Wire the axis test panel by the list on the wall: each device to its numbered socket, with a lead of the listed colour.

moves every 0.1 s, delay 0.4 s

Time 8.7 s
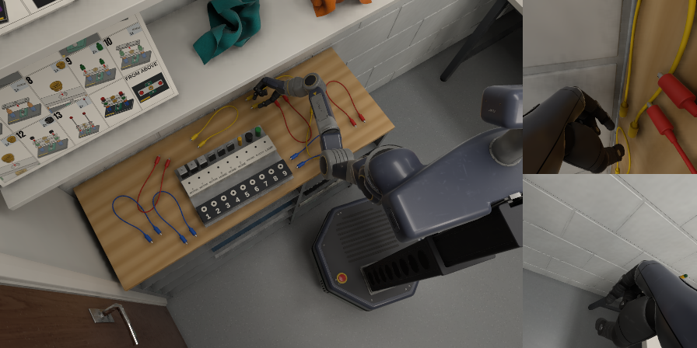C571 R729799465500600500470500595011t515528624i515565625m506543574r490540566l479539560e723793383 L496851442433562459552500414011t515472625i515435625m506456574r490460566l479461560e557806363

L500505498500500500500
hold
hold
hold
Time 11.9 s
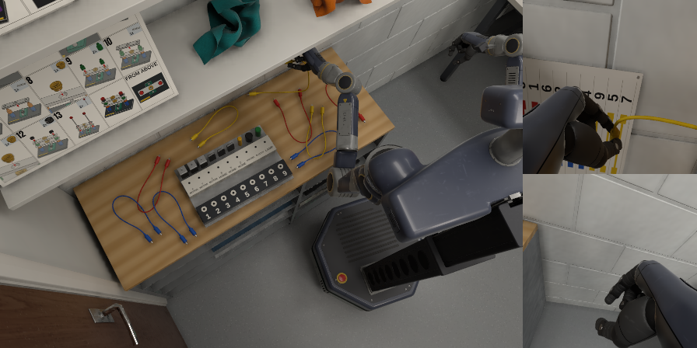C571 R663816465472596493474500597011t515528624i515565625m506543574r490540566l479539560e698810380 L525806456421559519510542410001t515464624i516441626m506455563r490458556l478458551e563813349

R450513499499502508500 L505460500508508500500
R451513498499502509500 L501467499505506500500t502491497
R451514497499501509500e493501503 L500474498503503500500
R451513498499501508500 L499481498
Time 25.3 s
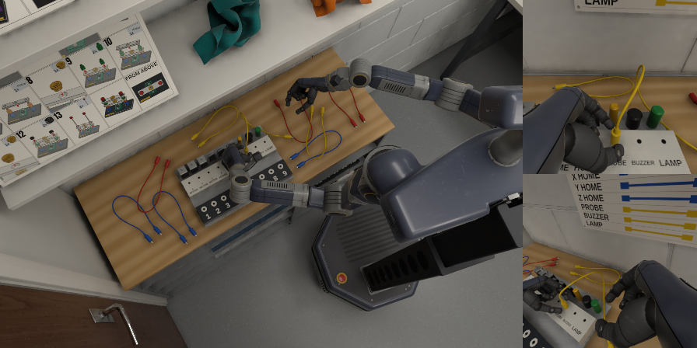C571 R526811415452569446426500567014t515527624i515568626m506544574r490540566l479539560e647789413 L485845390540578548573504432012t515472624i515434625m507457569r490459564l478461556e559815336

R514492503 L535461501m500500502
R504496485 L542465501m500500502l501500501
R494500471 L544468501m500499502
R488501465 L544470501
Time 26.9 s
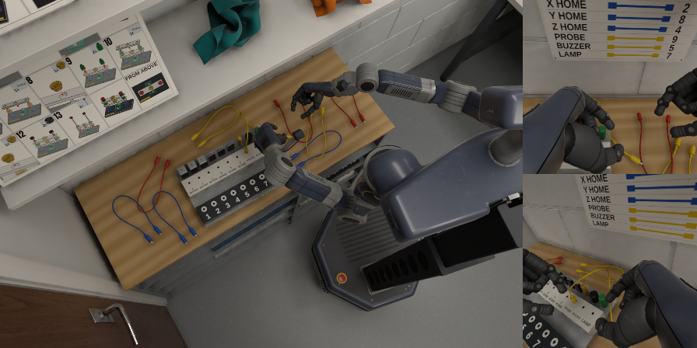C571 R530808409452569446426500567013t515528624i515568626m506544574r490540566l479539560e651792412 L513808391540578548573504432012t515472624i515434625m506456574r490459566l479461559e570817331

B498517508
B496528513
B494538518
B493546521
B492552524
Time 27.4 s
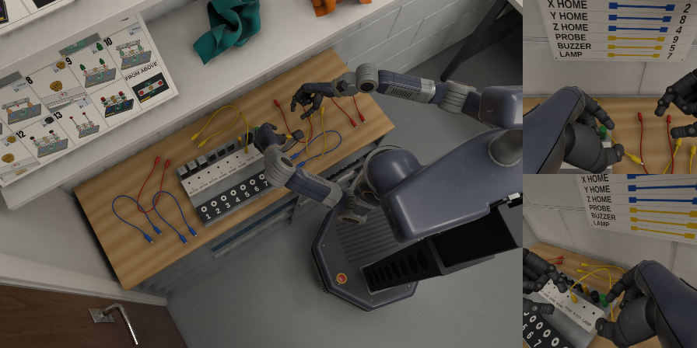C571 R529808408452569446425500567013t515528624i515568626m506544574r490540566l479539560e650792412 L513808390540578548574504432012t515472624i515434625m506456574r490459566l479461559e569817331

B491557527
B490560528
R501499499 B490560528
B490559528
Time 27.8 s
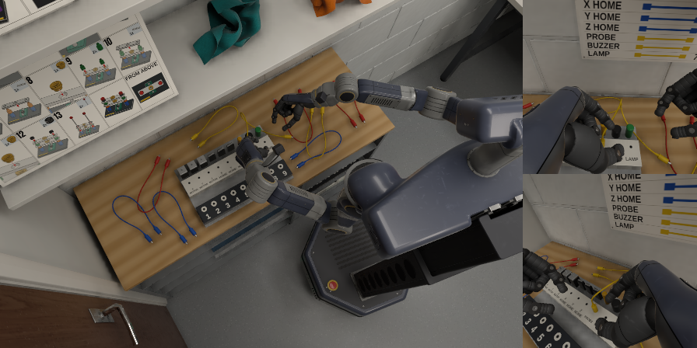C571 R511808396455569444422500563013t515528624i515568626m506544574r490540566l479539560e631792406 L495808377537578550577504436012t515472624i515434625m506456574r490459566l479461559e555817321

B491556527
B492551524
B493544521
B495535517
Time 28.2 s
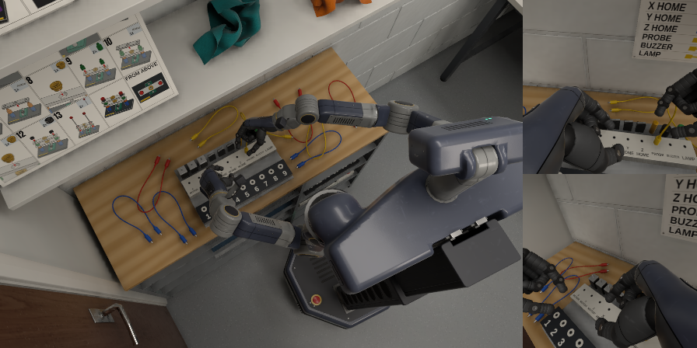C571 R482808374460569440417500556013t515528624i515568626m506544574r490540566l479539560e602792394 L468808354533578553582504443012t515472624i515434625m506456574r490459566l479461559e533817302

B496526512
B498515507
hold
hold
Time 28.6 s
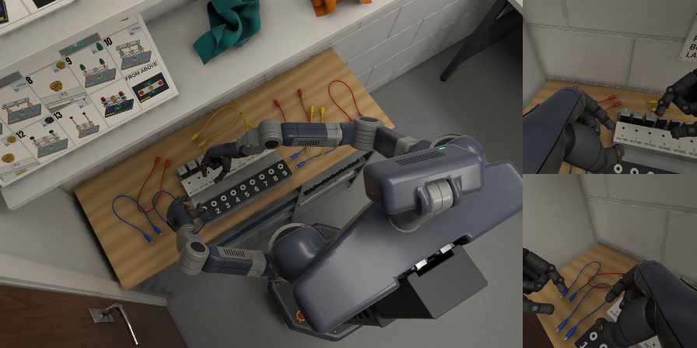C571 R459808352465570438413500550013t515528624i515568626m506544574r490540566l479539560e577792381 L446808331529578555586504449012t515472624i515434625m506456574r490459566l479461559e515817285

R517501514502502499500 B500500500
R529503524506505497500
R534504528509508494500
R536504528511510492500
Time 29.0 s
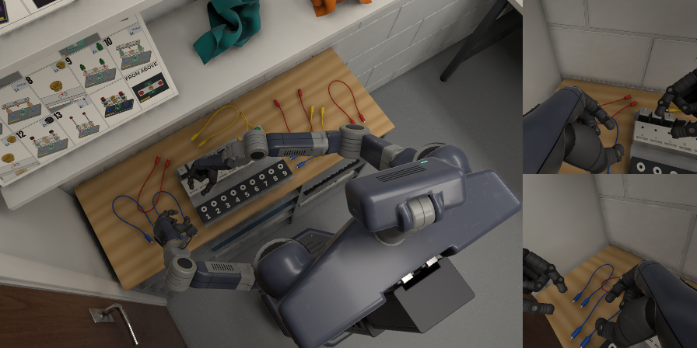C571 R451808344466570437412500548013t515528624i515568626m506544574r490540566l479539560e569792376 L439808323528578556587504451012t515472624i515434625m506456574r490459566l479461559e509817279

R535504528512511491500e520503506
R533503527513511491500e515500507
R531503526512511490500e511498506
R529504524511511489500e507497505
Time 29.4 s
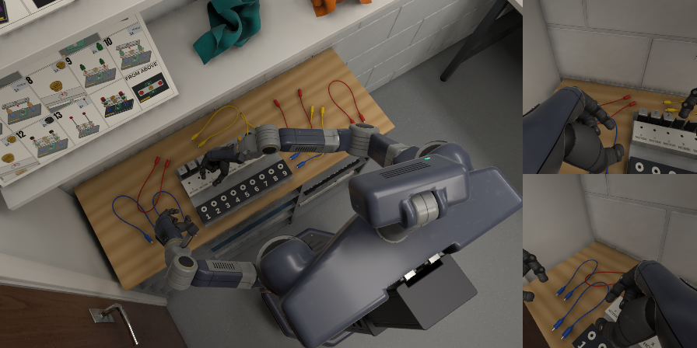C571 R461810354465575445416500554013t515528624i515568626m506544574r490540566l479539560e577795378 L440808323528578556587504451012t515472624i515434625m506456574r490459566l479461559e509817279

R527504522511511489500e503496506
R526504521511511488500
R525503522510512488500
R525503522510512488500
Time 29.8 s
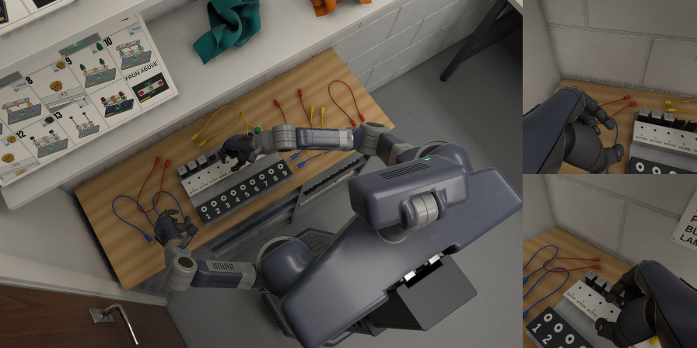C571 R476812366468588465426500567013t515528624i515568626m506544574r490540566l479539560e584796380 L440808323528578556587504451012t515472624i515434625m506456574r490459566l479461559e509817279

R525504521509511487500
R524505521508511486500
R523505521508511486500e494490507
R523505521508511486500e495489508
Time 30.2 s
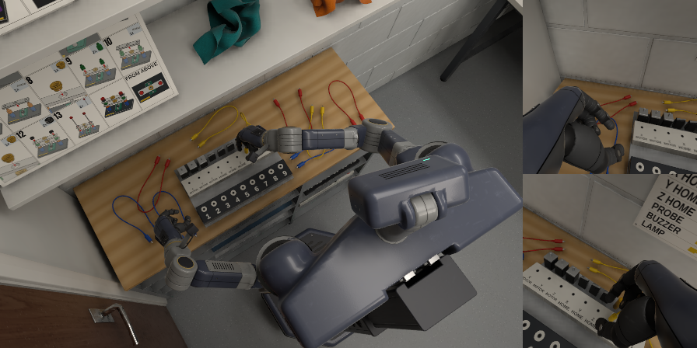C571 R487814377479596483439500579013t515528624i515568626m506544574r490540566l479539560e585795382 L440808323528578556587504451012t515472624i515434625m506456574r490459566l479461559e509817279

R524506521507512486500e495491506
R524506521506512486500e495493505
R524507522505511486500e495493505
R524508523505511486500
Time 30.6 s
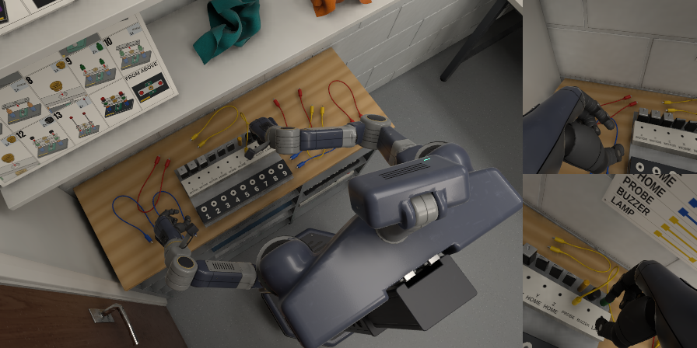C571 R498816387497600498453500588013t515528624i515568626m506544574r490540566l479539560e584792384 L440808323528578556587504451012t515472624i515434625m506456574r490459566l479461559e509817279

R525509524504511485500
R524512523503511485500
R521519520503511485500
R517528516503511485500
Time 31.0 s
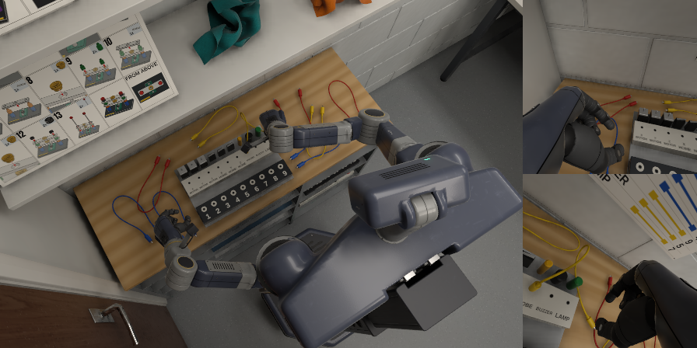C571 R509819397518598506469500595013t515528624i515568626m506544574r490540566l479539560e582789386 L440808323528578556587504451012t515472624i515434625m506456574r490459566l479461559e509817279

R509539510502511486500
R502546503501511486500e471500485
R500544500501508490500
R500536500501505494500
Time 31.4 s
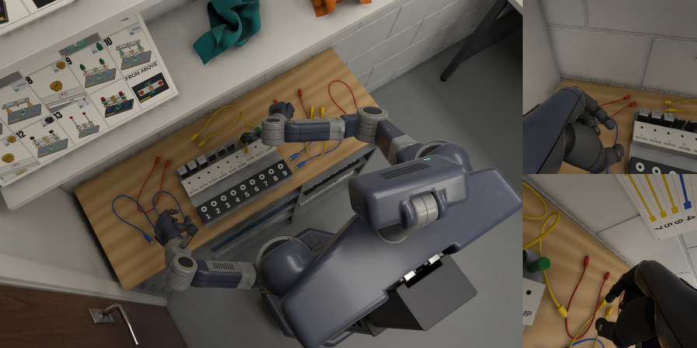C571 R519825407540591505486501599013t515528624i515568626m506544574r490540566l479539560e580787387 L440808323528578556587504451012t515472624i515434625m506456574r490459566l479461559e509817279

R501522500
hold
hold
hold
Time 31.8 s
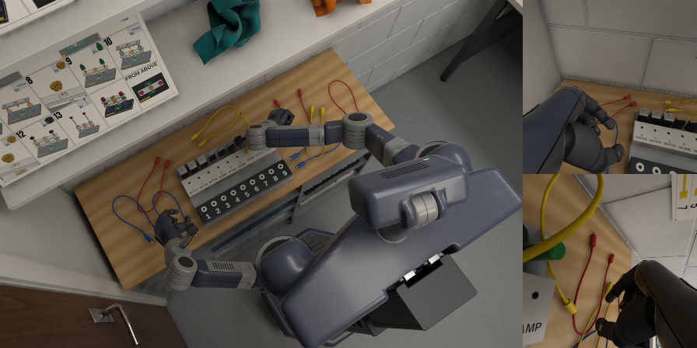C571 R522843409558581499501500600013t515528624i515568626m506544574r490540566l479539560e570788381 L439808323528578556587504451012t515472624i515434625m506456574r490459566l479461559e509817279

hold
R501500499
hold
R500500499
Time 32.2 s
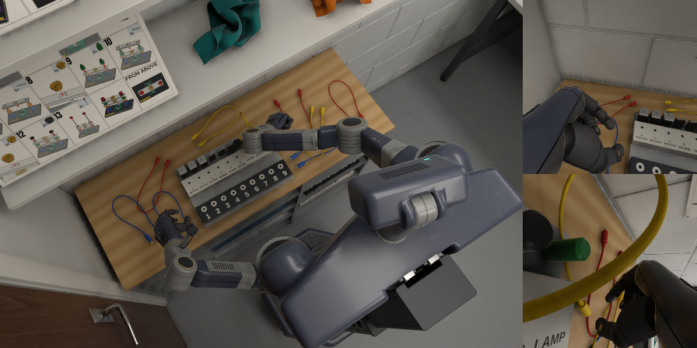C571 R522849409560580498503500600013t515528624i515568626m506544574r490540566l479539560e567789379 L440808323528578556587504451012t515472624i515434625m506456574r490459566l479461559e509817279

R500500499
hold
hold
R500507500
R499515499
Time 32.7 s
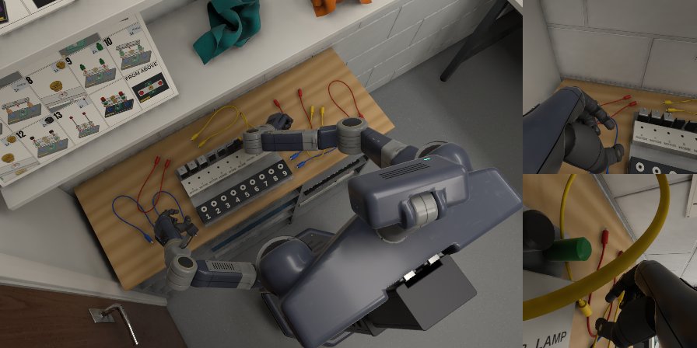C571 R522849409560580499503500600013t515528624i515568626m506544574r490540566l479539560e567789379 L440808323528578556587504451012t515472624i515434625m506456574r490459566l479461559e509817279

R500517499
R501515499500501500500
R501511500
R501508500500500500500
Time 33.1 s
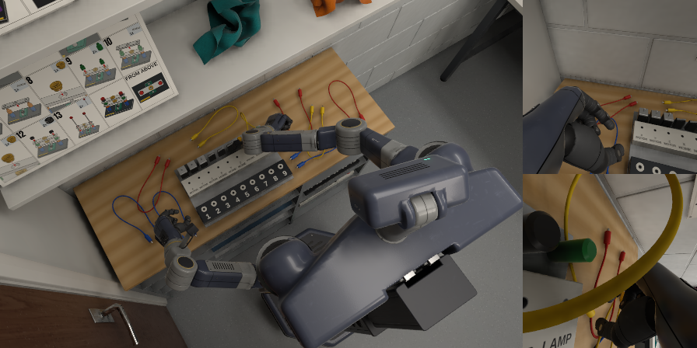C571 R521851409560580499503500600013t515528624i515568626m506544574r490540566l479539560e566789378 L440808323528578556587504451012t515472624i515434625m506456574r490459566l479461559e509817279

R501504500
hold
Rt501504499i501496499l500500499
Rt501510497i501489497m500500497r500500498l500500498
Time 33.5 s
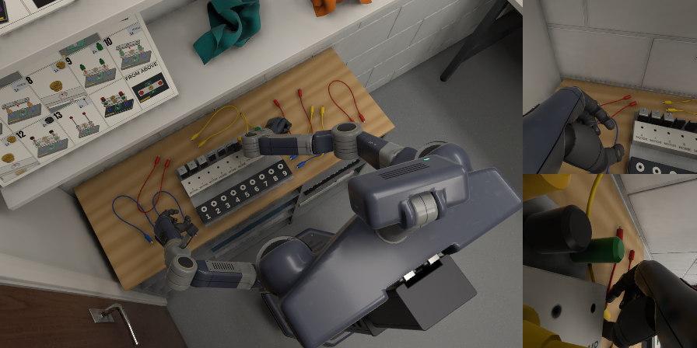C571 R521857409560580498504500600013t515528624i515568626m506544574r490540566l479539560e564790375 L440808323528578556587504451012t515472624i515434625m506456574r490459566l479461559e509817279

Rt502516496i503484495r500500497l501500497
Rt501513496i502486495m500500497
R502498499t501507498i501492498m500500497r500500497l501500497
R501489499500499502500t501508497i501490497m500500497r500500497
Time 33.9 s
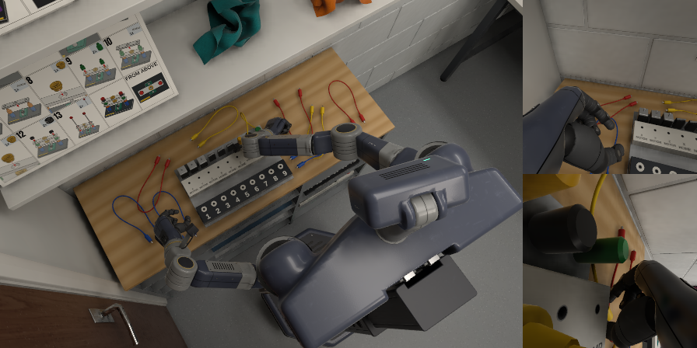C571 R521858409560580498503500600011t515530624i515567625m506544574r490540566l479539559e563790374 L440808323528578556587504451012t515472624i515434625m506456574r490459566l479461559e509817279

R501478500500497504500t501503499i501495499m500500497l500500497
R502472500500494508500t500500501i500499500m500500497r500500497e528501518
R504470499500491512500t500502500i500498500m500500497l500500498e536503519
R505471499499489514500t500504499i500496499m500500497r500501497l500501498
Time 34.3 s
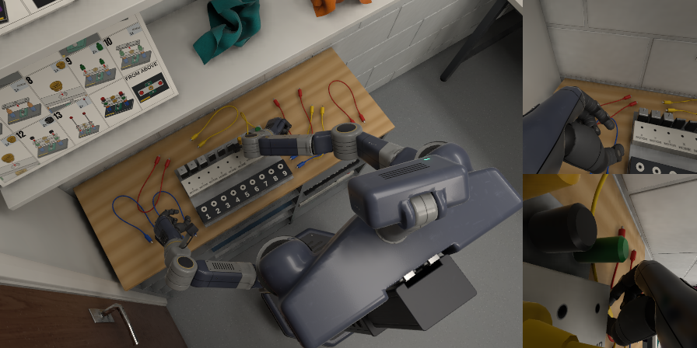C571 R521857409560580498503500600001t516536622i516560624m507544570r490540562l480539556e563790375 L440808323528578556587504451012t515472624i515434625m506456574r490459566l479461559e509817279

R504473499498489514500t500507498i501494498m500500497
R503476499497489514500t500508497i501493497
R503477499497489515500t501509497i502491497m500501498r499501499l500501499
R503478499497490515500t501511496i502490497
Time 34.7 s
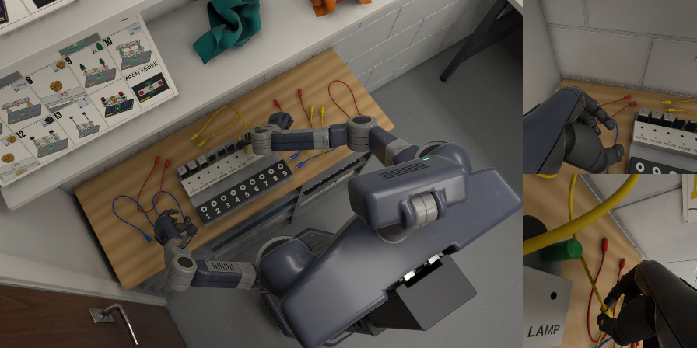C571 R521846409548588504492500600003t516534623i516560624m507544566r491540559l479539553e575791381 L440808323528578556587504451012t515472624i515434625m506456574r490459566l479461559e509817279

R503479499496490514500r499501499l500501499
R502480496495489513500t501509497i501490497r500501499l500501499e529503499
R502481494495489513500t500504499i500495499e529503497
R502485490494489514500t500502500i500497499r500501499e528506492
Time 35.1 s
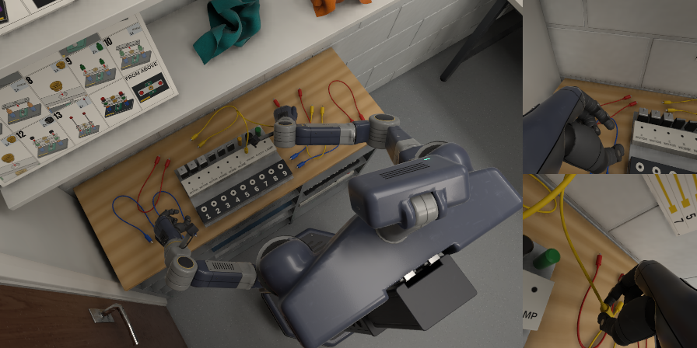C571 R521835409526596507476500597002t516535623i516560624m507545563r490541557l479540552e591794384 L440808323528578556587504451012t515472624i515434625m506456574r490459566l479461559e509817279

R501489486494489514500r500501500
R500492484493489513500t500504499i500495499l500500501
R500494483492489512500
R500497482492490512500m500500501
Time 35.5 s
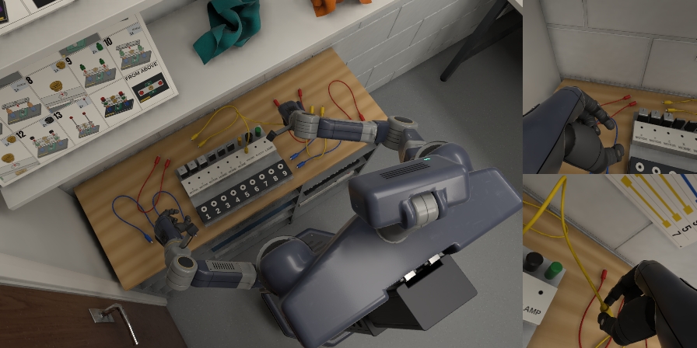C571 R521827407505600502460500592002t515535623i516560624m507545563r490542556l478542551e604796383 L440808323528578556587504451012t515472624i515434625m506456574r490459566l479461559e509817279

R500499482492490513500t501505499i501495499
R500500482491489512500
R499501482491489511500t501506499i501494498e517504485
R499502482490489511500t500505499
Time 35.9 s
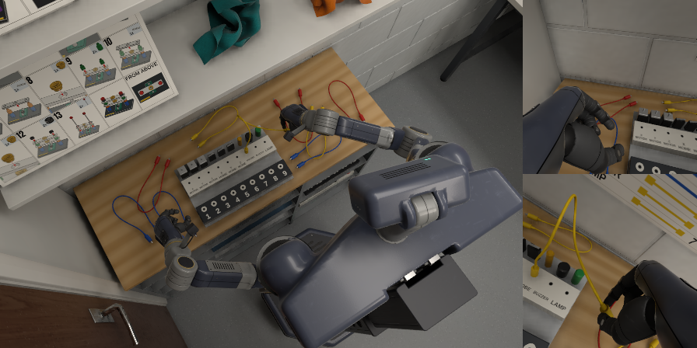C571 R520824400487599491446500584003t515535623i516560625m507545563r490543556l478542551e615800377 L440808323528578556587504451012t515472624i515434625m506456574r490459566l479461559e509817279

R499503482489489511500
R499503481489489510500t500506498i501493498
R498505481489489510500i501494498
R498508481489489510500
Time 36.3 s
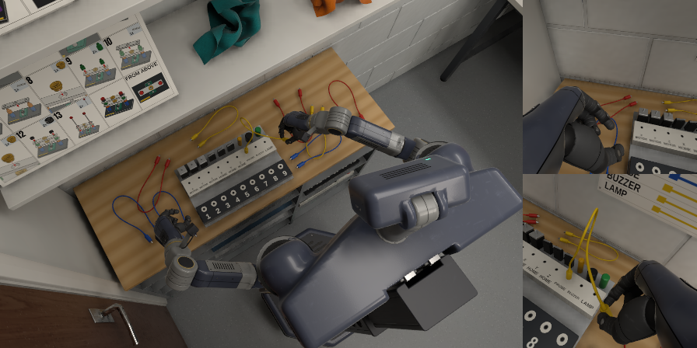C571 R519824391472593475433500574002t516535624i516560625m507545564r490543556l478542552e623804368 L440808323528578556587504451012t515472624i515434625m506456574r490459566l479461559e509817279

R498512482488490509500
R499520488487489508500
R500526496488490507500
R501527500492493506500
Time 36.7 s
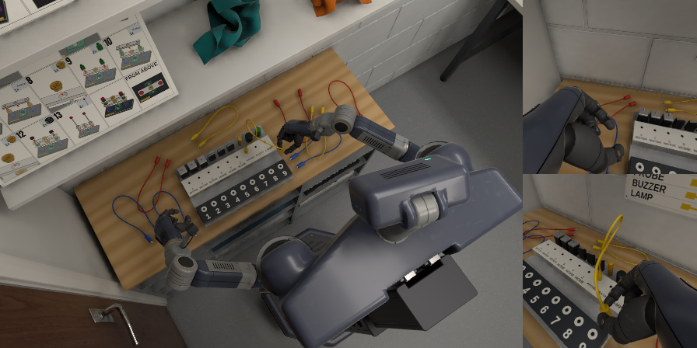C571 R518826383465582455421500562002t516535624i516560625m507545564r490543556l478542552e627805363 L440808323528578556587504451012t515472624i515434625m506456574r490459566l479461559e509817279

R501525499495496504500t500507498i501492498
R501515499498498501500t500509497i501491497m500500499
Rt500507498i501492498l501500499
Rt500505499i501494499
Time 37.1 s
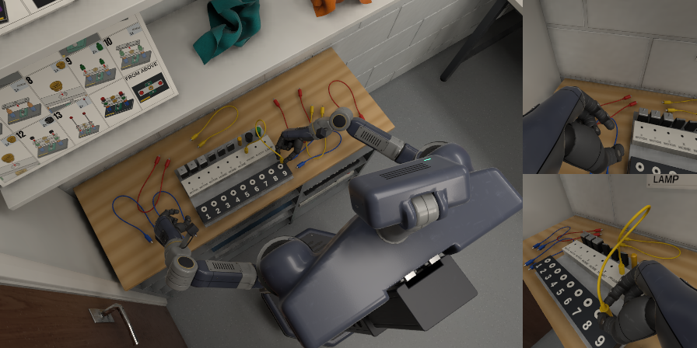C571 R517835378464568436413500550002t516535623i516560625m507545564r490543556l478542552e626806360 L440808323528578556587504451012t515472624i515434625m506456574r490459566l479461559e509817279

Rl501500500
Ri501494498
Rt500507498i501493498m500500501
R500499500
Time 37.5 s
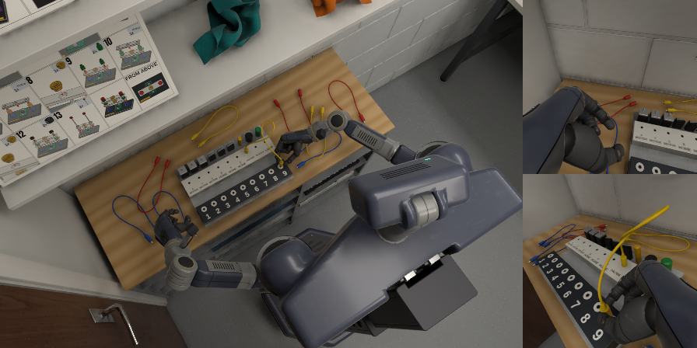C571 R517840378465566433412500547002t515535623i516560625m507545563r490543556l478542551e624808359 L440808323528578556587504451012t515472624i515434625m506456574r490459566l479461559e509817279

hold
hold
hold
hold
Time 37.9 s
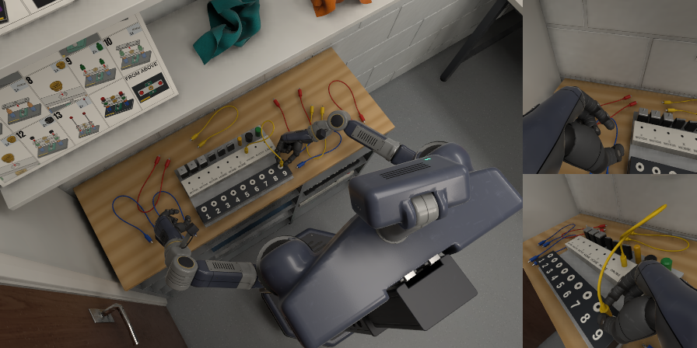C571 R517840378465566434412500547002t515535624i516560625m507545563r490543556l479542551e624808359 L440808323528578556587504451012t515472624i515434625m506456574r490459566l479461559e509817279

R501502500500500503500
R501505500499500506500e499503494
R501506500499500505500
R501505500
R501506500
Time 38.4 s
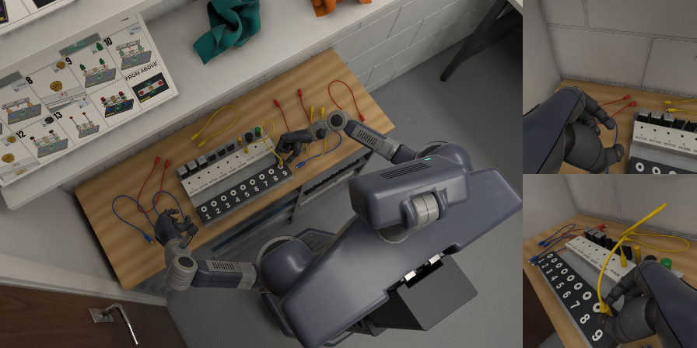C571 R517840378464566434412500547002t515535624i516560625m507545564r490543556l479542551e624808359 L440808323528578556587504451012t515472624i515434625m506456574r490459566l479461559e509817279

R501507499
R501505499
R501503499t500508497i501491497
R501501499t500507498i501492498
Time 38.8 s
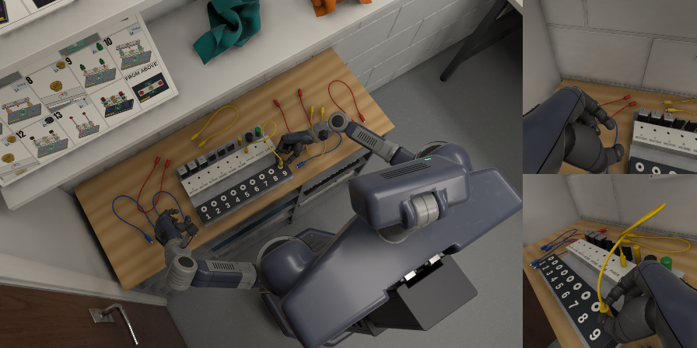C571 R517843379461563433412495547002t515535624i516560625m507545564r490543556l479542551e624809357 L440808323528578556587504451012t515472624i515434625m506456574r490459566l479461559e509817279

Rt500508498i501491497m500500499
Rt500510497i502489496
Rt500511497i502488496
R501502499t501513495i503486495
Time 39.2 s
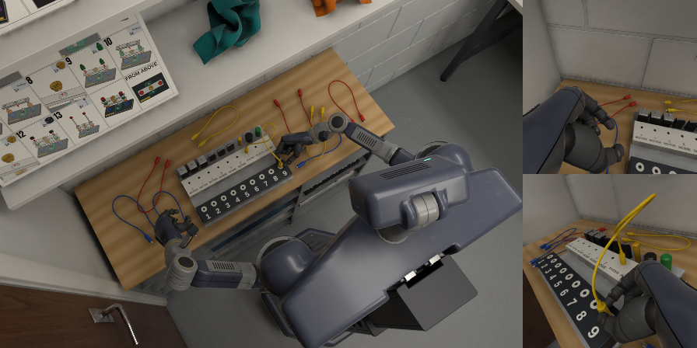C571 R517844379461563433412495547001t516536623i516559625m507545564r490543556l479542551e623809356 L440808323528578556587504451012t515472624i515434625m506456574r490459566l479461559e509817279

R502503500t501515495i503485495
R502503501i502485494
hold
R501502499
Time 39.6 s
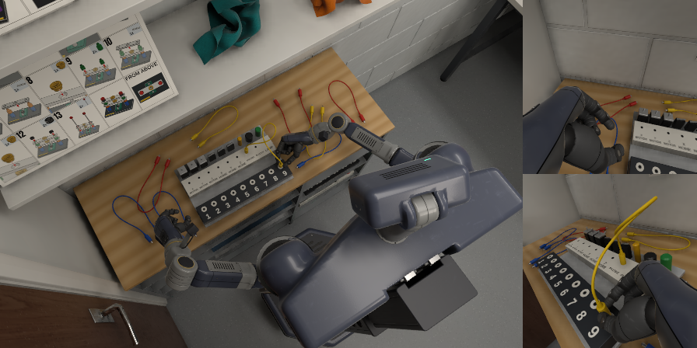C571 R517844379461563433412495547000t516537624i516559625m507545563r490543556l479542551e623809356 L440808323528578556587504451012t515472624i515434625m506456574r490459566l479461559e509817279

hold
Rt500515494i503484494
R502504499t501521491i504478491
R502507499t501522490i504478490
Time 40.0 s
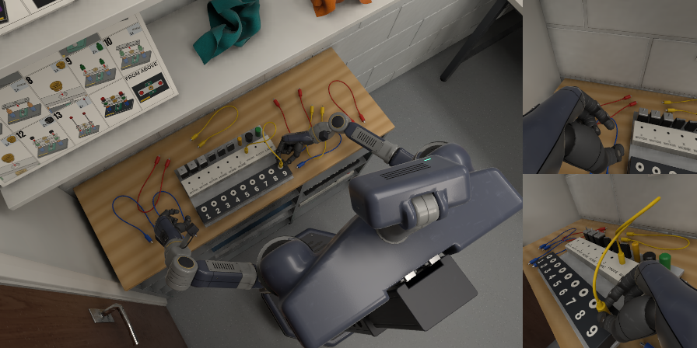C571 R518845379460563433412495547000t516537624i516558625m507545563r490543556l479542551e623809356 L440808323528578556587504451012t515472624i515434625m506456574r490459566l479461559e509817279

R502509499i504477490
R502509499
R500505499
R498497496t501510496i502486494
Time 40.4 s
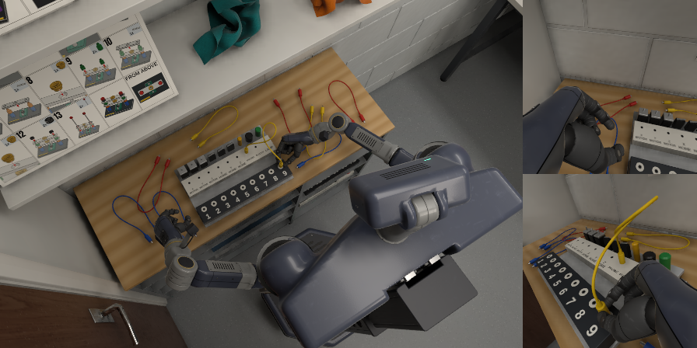C571 R518845379460563433412495547000t517538623i517559625m507545563r490543556l479542551e623809356 L440808323528578556587504451012t515472624i515434625m506456574r490459566l479461559e509817279

R498494496t501505499i502491497m499500501
Rt500495503i500502501m499499511r500497510l500497508
Rt500498501i500499500m499499510r500498508l500498507
Rt500498503i500500502m500499509r500498508l500498507
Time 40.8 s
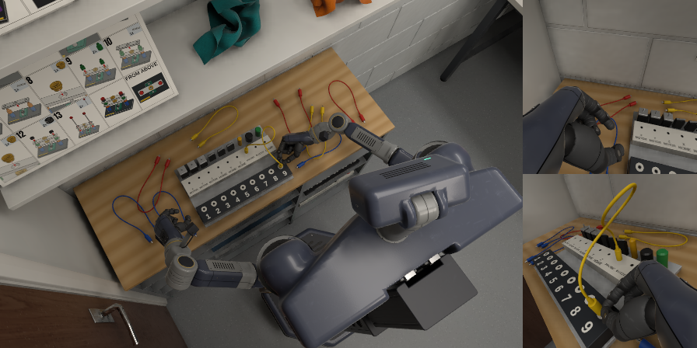C571 R518847380460563433412495548000t516544621i517553623m507545563r490543556l479542551e623809356 L440808324528578556587504451012t515472624i515434625m506456574r490459566l479461559e509817279

Rt500499500i500501500m500500503
Rt500503499i500497498m501500500r499500500l501500500
Rt500502498i500498498m500500499r500500499
Rt500497500i500502500
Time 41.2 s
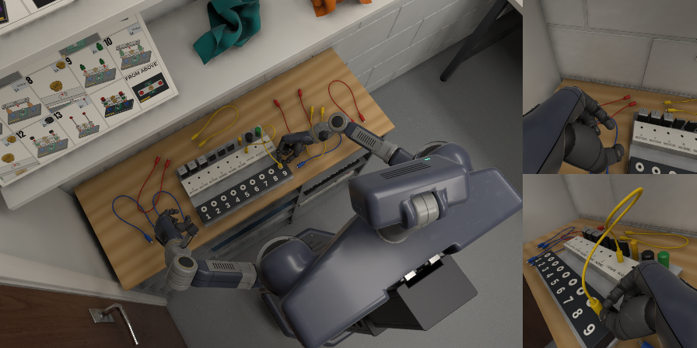C571 R518846380461563433412495547000t515541623i516554624m506544572r490540564l478539558e623809356 L440808323528578556587504451012t515472624i515434625m506456574r490459566l479461559e509817279

Rt500491501i499507501m500500501r500500501l500500501
Rt500489502i499509502
Ri499508501m500500501r500500501
hold
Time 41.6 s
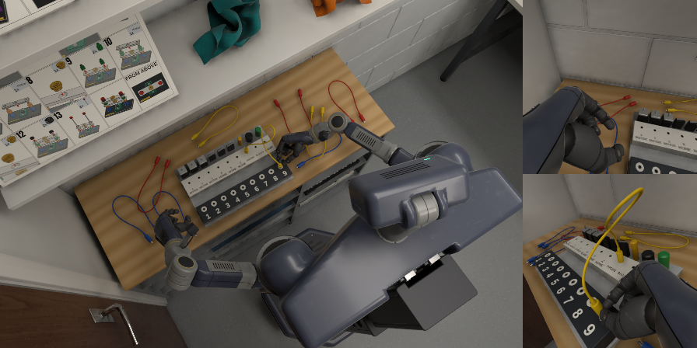C571 R518846380461563433412495547000t515541623i516554624m506543573r490540565l479539559e623809356 L440808323528578556587504451012t515472624i515434625m506456574r490459566l479461559e509817279

Rt500499500i500501500
hold
R500497498500501499500
R499492496500502498500
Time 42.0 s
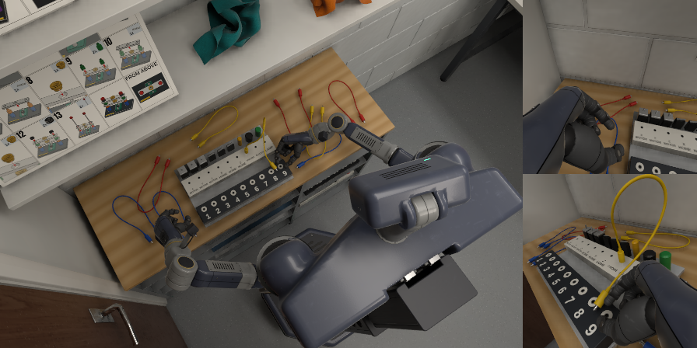C571 R517846379461563433412495547008t515531625i515563625m507543574r490540566l479539560e623809356 L440808323528578556587504451012t515472624i515434625m506456574r490459566l479461559e509817279

R498488494500502498500
R497488492500503497500
R498491493
R499495496e502498503
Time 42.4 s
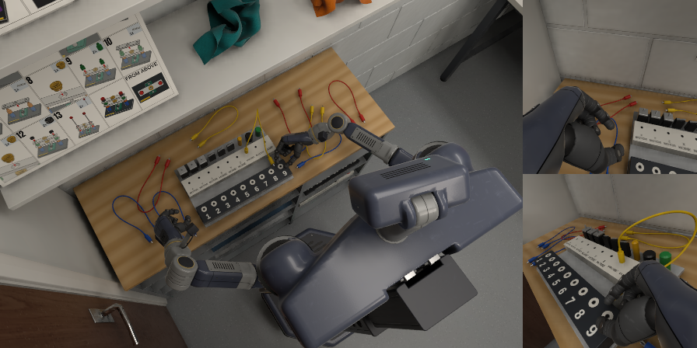C571 R517845379461563433412496548008t515530624i516564626m506543574r490540566l479539560e623809356 L440808323528578556587504451012t515472624i515434625m506456574r490459566l479461559e509817279

R500498499499500500500
hold
R501500500500500500500
hold
